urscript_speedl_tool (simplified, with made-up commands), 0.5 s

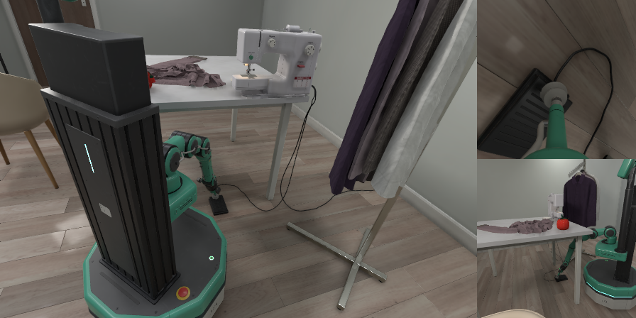R -65 1097 1222, 14 88 46, 36 -48 80, 40. Camera 1119, 4 54 84, 100 -7 0

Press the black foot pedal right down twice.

speedl(in_tool([0.002, 0.018, -0.081, 0.00, 0.00, 0.00]), a=5)
rq_move(0)
